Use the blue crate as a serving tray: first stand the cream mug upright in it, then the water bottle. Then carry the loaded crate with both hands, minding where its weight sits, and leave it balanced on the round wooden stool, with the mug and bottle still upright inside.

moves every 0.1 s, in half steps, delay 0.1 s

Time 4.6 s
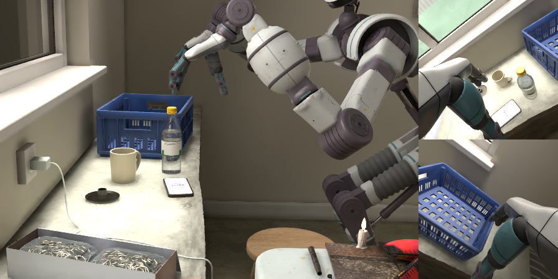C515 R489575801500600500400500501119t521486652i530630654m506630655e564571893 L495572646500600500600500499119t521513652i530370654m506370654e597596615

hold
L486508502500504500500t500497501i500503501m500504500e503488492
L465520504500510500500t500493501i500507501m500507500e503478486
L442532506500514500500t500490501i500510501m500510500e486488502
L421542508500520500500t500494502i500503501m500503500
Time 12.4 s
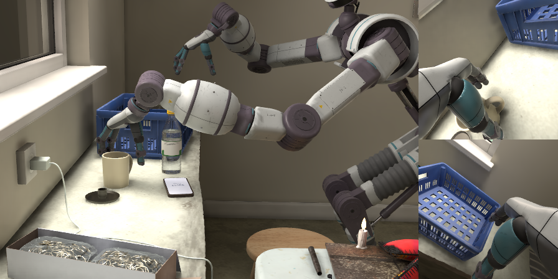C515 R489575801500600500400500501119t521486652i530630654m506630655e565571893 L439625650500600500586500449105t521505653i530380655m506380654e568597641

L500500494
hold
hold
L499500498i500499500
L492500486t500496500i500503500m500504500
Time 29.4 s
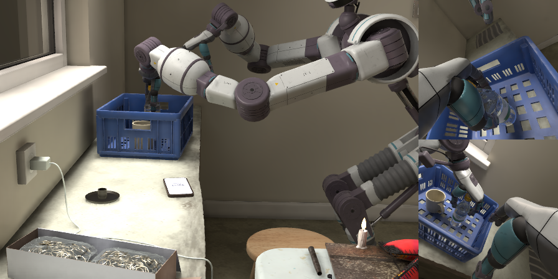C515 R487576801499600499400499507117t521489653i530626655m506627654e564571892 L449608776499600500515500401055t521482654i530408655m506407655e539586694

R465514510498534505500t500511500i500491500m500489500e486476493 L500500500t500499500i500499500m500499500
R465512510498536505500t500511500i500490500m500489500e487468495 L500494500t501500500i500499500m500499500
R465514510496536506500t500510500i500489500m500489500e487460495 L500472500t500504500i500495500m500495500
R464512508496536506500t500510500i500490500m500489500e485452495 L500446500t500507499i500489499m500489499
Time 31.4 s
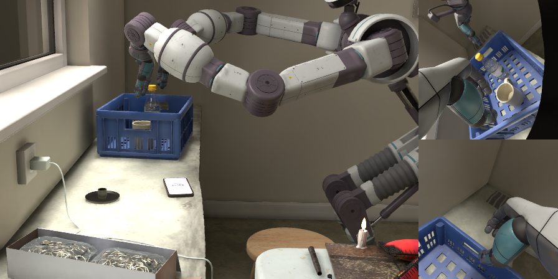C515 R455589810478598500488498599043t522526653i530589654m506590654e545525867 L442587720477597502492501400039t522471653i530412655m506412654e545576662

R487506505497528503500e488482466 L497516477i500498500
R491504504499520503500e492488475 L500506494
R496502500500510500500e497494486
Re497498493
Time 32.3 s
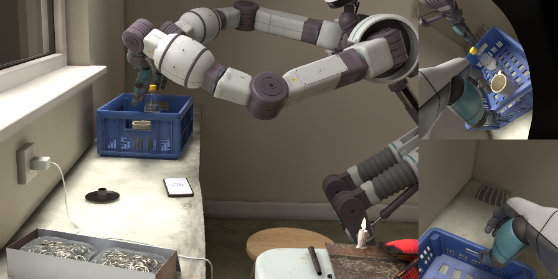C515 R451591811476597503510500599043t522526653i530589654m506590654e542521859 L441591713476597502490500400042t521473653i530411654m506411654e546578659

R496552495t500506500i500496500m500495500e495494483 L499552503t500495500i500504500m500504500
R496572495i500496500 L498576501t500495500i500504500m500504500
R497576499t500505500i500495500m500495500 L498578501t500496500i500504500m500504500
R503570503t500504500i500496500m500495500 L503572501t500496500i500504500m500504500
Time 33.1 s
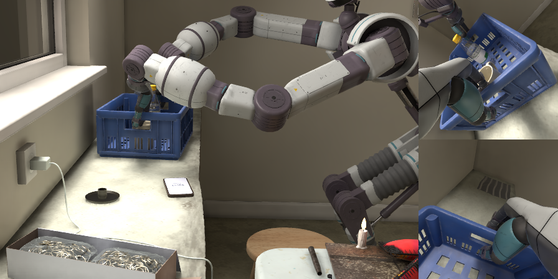C515 R451611810476597503510500599024t522536653i530580655m506580654e540527856 L441612714476597502490500400025t522464653i530419654m506419654e550587660

Rt499505500i500495500m500495500 Lt500496500i500504500m500504500
Rt499505500i500495500m500495500 Lt500496500i500504500m500504500
Rt500505500i500495500m500495500 Lt499496500i500505500m500504500
Rt500505500i500495500m500495500 L500500500t499496500i500505500m500504500
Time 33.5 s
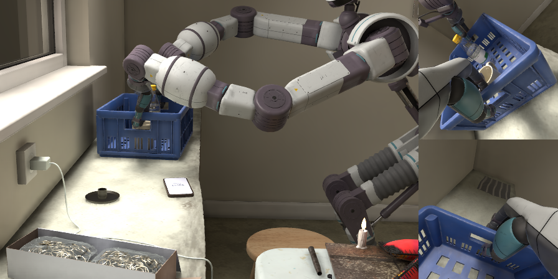C515 R451611810476597503510500599012t521542653i530574655m506574655e540527856 L442611714476597502490500400016t522460653i530424654m506424654e550587660

Rt500505500i500495500m500495500 Lt500496500i500505500m500504500
Rt500505500i500495500m500495500 Lt500496500i500505500m500504500
Rt500505500i500495500m500495500 Lt500496500i500505500m500505500
Rt500504498i500497499m500498499 Lt500496500i500505500m500505500
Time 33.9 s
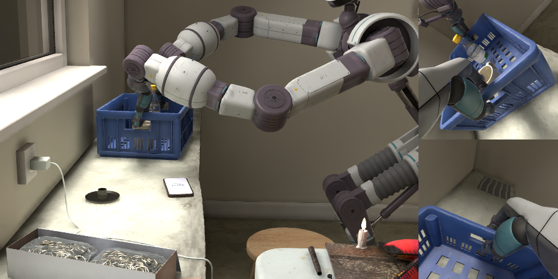C515 R451611810476597503510500599000t521547654i530568655m506568655e540527856 L442611714476597502490500400006t521455653i530430655m506429654e550587660

Rt501515495i500490496m500495498 Lt500495500i500504500m500505500
Rt503528488i499481491m501491495 Lt500499500i500501500m500499500
Rt505535484i499476489m501489495 Lt501491497i500505498m500501499
Rt505533484i499477489 Lt502480492i500512494m500504497
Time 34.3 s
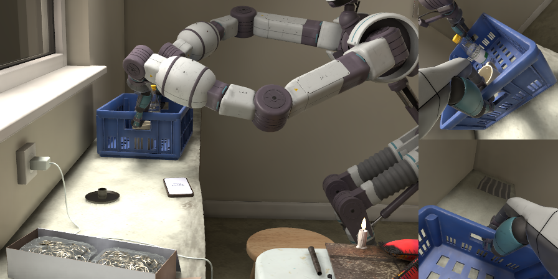C515 R451611810476597503510500600000t521552652i530565654m506562653e540528856 L441611714476597502490500400000t521452654i530434655m506434654e550587660

R501498502 Lt504469485i499520490m500509495
Lt504468484i499520490m501509495
Lt504469485
R500496500 L501494502i496520490m501507497
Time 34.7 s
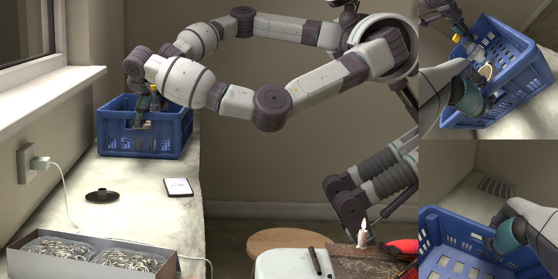C515 R451611810476597503510500599000t521553652i529565654m507561652e540528856 L441612714476597502490500400000t522447652i533437653m506437652e550587660

R500486500 L501482502m500506498
R500472500 L501470502m500507497
R502458499 L501456502
R504450498 L504448500
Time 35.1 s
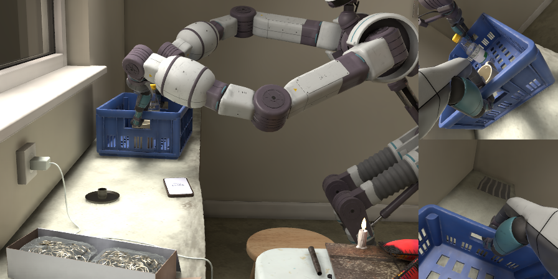C515 R450610810476597503510500599000t521553652i529565654m507561652e540527856 L441610714477597502490500400000t520447651i529436653m506437652e550586660

R506450498 L505450502
R504464498 L503464503
R502480499 L503478501
L503488501
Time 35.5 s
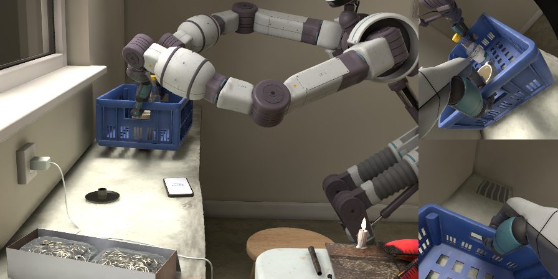C515 R451602810476597503510500599000t521553652i529565654m507561652e541523857 L441602714476597502490500400000t520447651i529436653m506438652e549583660

hold
hold
R512488493501498502500 L519488494
R522484485500496500500 L536484487501496502500
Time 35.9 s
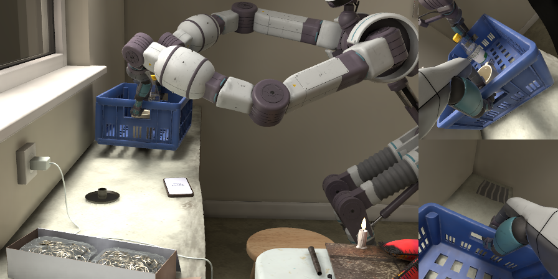C515 R451601810476597503510500599000t521553652i529565654m507561652e541523857 L441602714476597502490500400000t520447651i529436653m506438652e549583660

R533478476500492500500 L553480476501494502500
R540476466500490500500 L569478467500492500500
R545478458500488500500 L583478460500490500500e558528425
R551480451500488500500e504480498 L591480452502488499500e567526416
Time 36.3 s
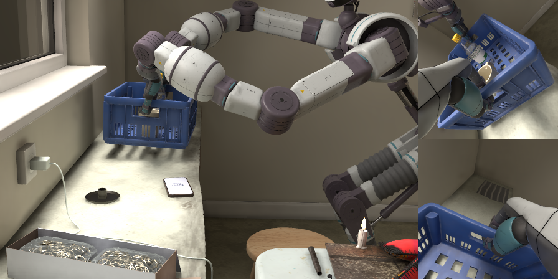C515 R456599806476597501506500600000t521553652i529565654m507561652e542520858 L451599709476597501495500400000t520447651i529436653m506438652e556588650

R553482444500486500500e501480493 L595484448502486499500e574522418
R551484440500486500500e499484487 L596484445502486499500e580516422
R550490438500486500500e495490483 L595488442501488497500e585510422
R549492435500486500500e494492479 L592494441501488497500
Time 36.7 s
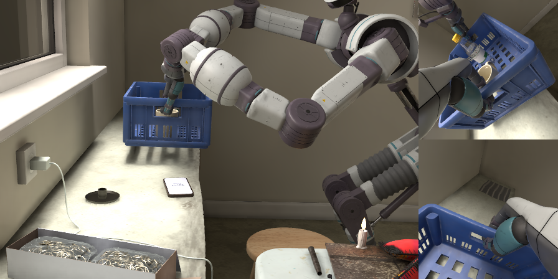C515 R467597794475597499496500600000t521554652i529565654m507561652e542517858 L471597698475597499505500400000t520447651i529436653m506438652e573593632

R548496433499486498500e492494475 L592498441499486498500
R547496431499484498500e491490467 L594496440500486500500
R548496428500484500500e491484463 L594496440502486499500
R547494429500486500500e494462448 L592496441501486497500
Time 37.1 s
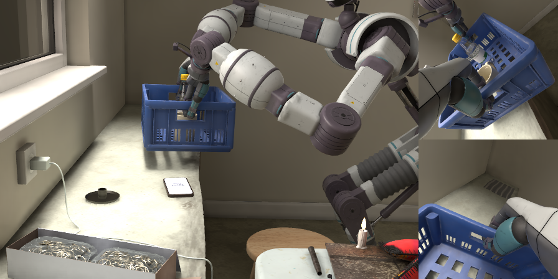C515 R476597780476597496485500599000t521554652i529565654m507561652e541516853 L491597684475597496515500401000t520447651i529436653m506438652e594593616

R545492432500486500500e497458450 L589494442501486497500
R547494435499486498500e494482459 L586496445502488499500
R538494445499488498500e493496466 L569494459500490500500
R527496461500492500500e495494472 L551494471499492498500
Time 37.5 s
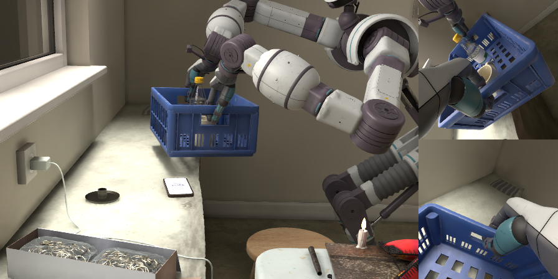C515 R486597766476597494476500597000t521554652i529565654m507561652e540510843 L510598672476597494525501403000t520447651i529436653m506438652e618586601

R520496470500494500500 L540496477499494498500
R522496469500494500500 L538496476500494500500e560440471
R521494468500492500500 L538494476500494500500e560430471
R522494469 L537492480500496500500e551456481
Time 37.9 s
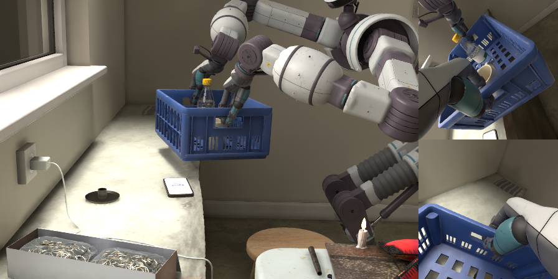C515 R491598758477597493471500596000t521554652i529566654m507561653e539510838 L520598666477597493530500405000t520447651i529436653m506438652e632575594

R521496472500494500500 L536494483500496500500e542506496
R519496473500494500500 L533496480500494500500e535542507
R518494471500494500500 L533496480500494500500e529558514
R520494470500494500500 L535494479499494498500e527550513
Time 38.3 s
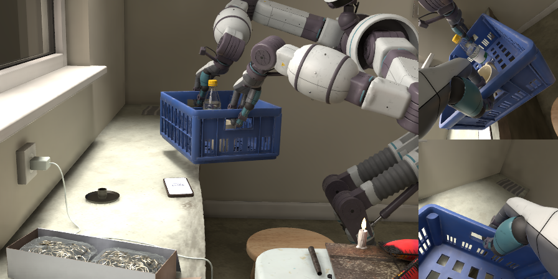C515 R494598752477597492467500594000t521554652i529566654m507561653e538510835 L527598661477597492533500406000t520447651i529436653m506438652e642575593

R526494463500492500500 L544494475499494498500e537552515
R538494445500488500500 L567494462500490500500
R548496426500486500500 L586496447500486500500
R553496418500484500500 L596498444497484499500
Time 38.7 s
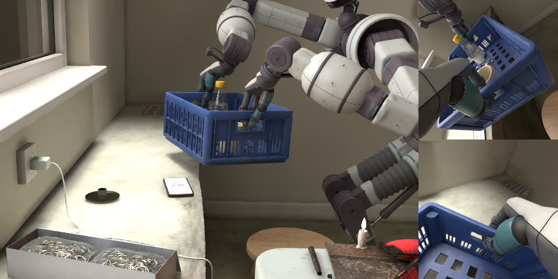C515 R499598744478597490461500592000t521554652i529566654m507561653e537509829 L537598655477597491538501408000t520447651i529436653m506438652e652590598

R553496418500484500500 L596498444497484497500
R554496420500484500500 L595498446498484496500
R554496420500486500500e501498428 L593498447499486498500e579540541
R551496423500486500500e504496429 L587496449497486499500e579524535
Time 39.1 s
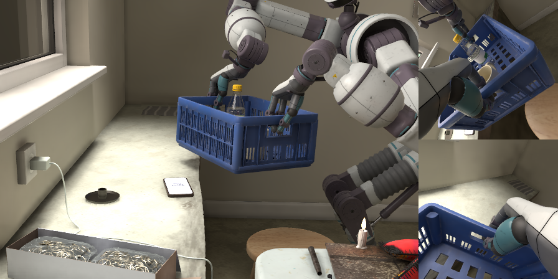C515 R510599727479597488451500587000t521554652i529566654m507561653e536510815 L558599642478597489549501413000t520447651i529436653m506438652e670607609

R551496423500484500500e498522438 L585496450498486496500e571524536
R552500420500484500500e488568444 L588500451498486496500e566530544
R553506418498484501500e484604444 L590506450498484496500e569532552
R554518415498484501500e492594438 L589518448499484498500
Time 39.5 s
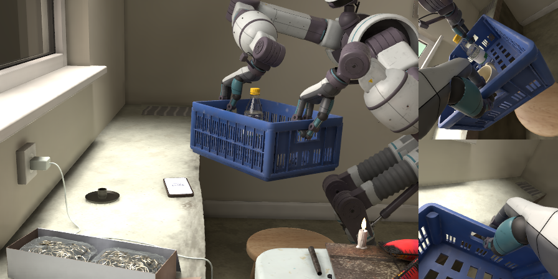C515 R521599710481597487442500582000t521554652i529566654m507561653e535517802 L577600631479597487557501418000t520447652i529436653m506438652e686615619

R555530417498486501500e504562425 L588532451499486498500
R553550424501486502500e508550425 L581550456498488496500e588512561
R544566434501488502500e509578438 L569566463498488496500e609478555
R536582451498490501500e508610456 L551580472499490498500e594484561
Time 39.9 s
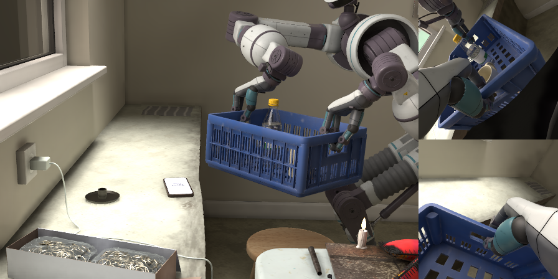C515 R531607693482597485434500576000t521554652i529566655m507561653e535533787 L596607620481597485566501425000t520447652i529436653m506438652e703621634

R527594465498492501500e511636474 L536592483497494499500
R517602478e516650491 L522600491
R513604488e522638500 L511602495
R509598496498498501500e525622507 L504598500500498500500
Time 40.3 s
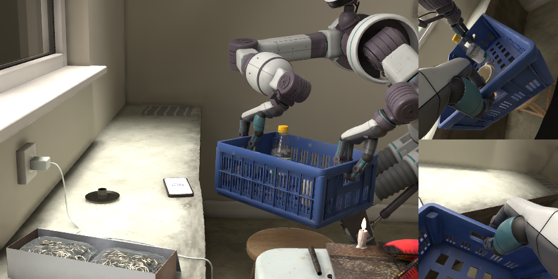C515 R536627684483597484431500572000t521554652i529566654m507561653e537561781 L604628615482597483569500428000t520447652i529436653m506438652e717622648

R506590500e524596505 L502592504
R506578500e525584507 L502576504
R506560498e523566504 L501558502
R506542500 L501540502
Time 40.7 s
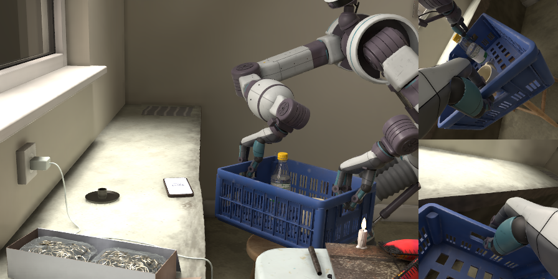C515 R536648684483597484431500572000t521554652i529566655m507561653e542583782 L605649615483597484570501429000t520447652i529436653m506438652e719628658

R506526500 L500528504
R506518500e509520501 L500520504
R506516498e512528502 L502516504
R506516498e513530501 L502514504
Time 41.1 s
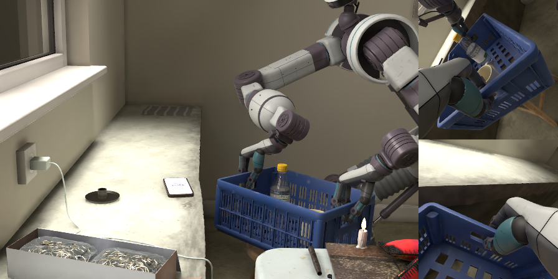C515 R537656684483597484431500572000t521554652i529566655m507561653e545590783 L605657615483597483570500429000t520447652i529436653m506438652e719630661

R506516498e513528501 L499514503
R506514498 L499514503
R506514500 L499514503
L502508504
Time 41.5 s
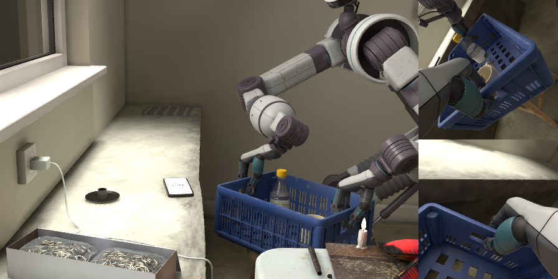C515 R537661684483597483431500572000t521554652i529566654m507561653e547596784 L605661615483597483570500429000t520447652i529436653m506438652e719630662

hold
hold
hold
R506498498 L499500503
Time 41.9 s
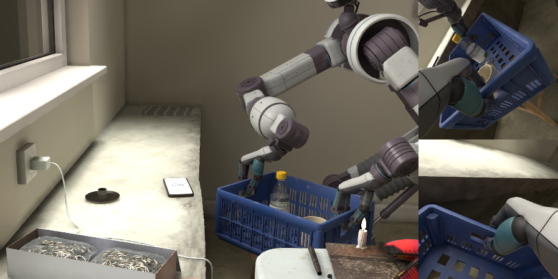C515 R537662684483597483431500572000t521554652i529566655m507561653e548596784 L605662615483597483570500429000t520447651i529436653m506438652e719631663

R506504498 L499504503
R501494502500500500500 L501494502
R502492499
hold
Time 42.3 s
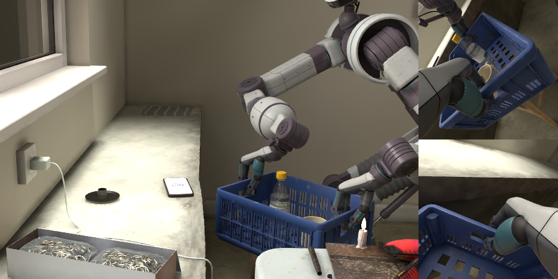C515 R537662684483597483431500572000t521554652i529566654m507561653e548596784 L605662615482597483570500429000t520447651i529436653m506438652e719631663

hold
hold
hold
R506500498 L499500503
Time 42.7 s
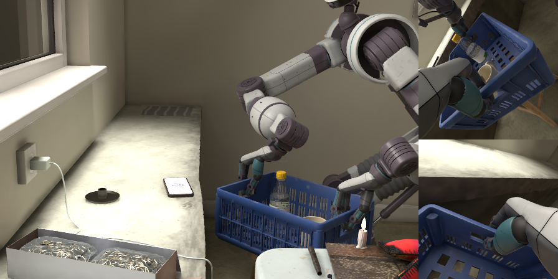C515 R537662684483597483431500572000t521554652i529566655m507561653e548596784 L605662615483597483570500429000t520447651i529436653m506438652e719631663

R506508498t503523490i499482492m500495497 L499508503t504477490i500516493m500505497
R506508498t501508497i500494498m500498499 L501510502t501492497i500505498m500502499
R506510498500498500500t500499500i501500500m500501500 L501510502t500501500i500499500m500499500
R504510498i501500500
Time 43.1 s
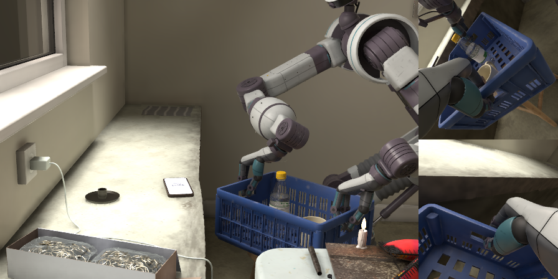C515 R537662684483597483431500572000t521554652i528567655m506561653e548596783 L605663615482597483570501429000t520447652i530437653m506438652e719631663

Rt500499500i500500499m500501500 L500510500t500501500i500498501m500497501
Rt500499500m500502501 L501506497t501506500i500495500m500492501
R502506499t500498500i500502499m500504501 L502500499t501510501i500490501m500489502
R502504499t500493500i500506500m500512502 Lt502513501i500483500m500486501
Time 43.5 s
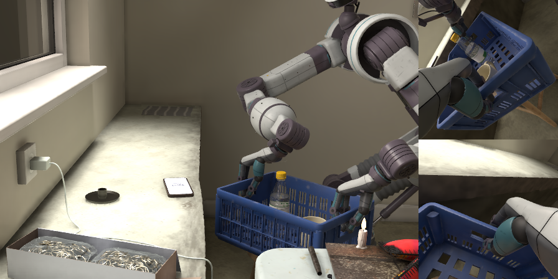C515 R537663684483597483430500572000t522552652i529569655m507561652e548596783 L605664615482597483570500429000t520451652i529434654m506435653e719631663

Rt499488501i500510500m500515502 L500498500t501513501i500484500m500487501
R501502502t499485501i500511500m500518502 Lt501513501i500488500m500487501
R499500503t500485501i500511500m499522502 L500496500t500512501i500490501m500488501
R499500503t500486500i500510500m499525501 L500496500t500512500i500491500m500488500
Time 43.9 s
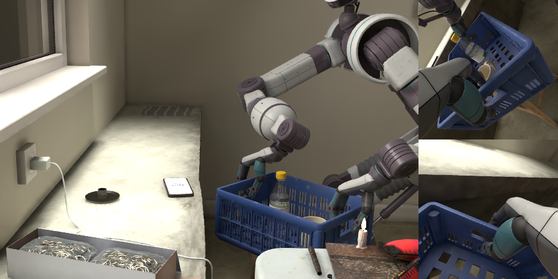C515 R537662684483597483430500572013t521542653i529578654m507572652e548596783 L605663615482597483570500429028t521466653i529416654m506418654e719631663

R499494503t500487500i500510500m499519501 L500492500t500508500i500493500
R500474500t500490500i500509500m500508501 L500476500
R500452500m500499501 L500456500
R500430500 L500434500e498486475
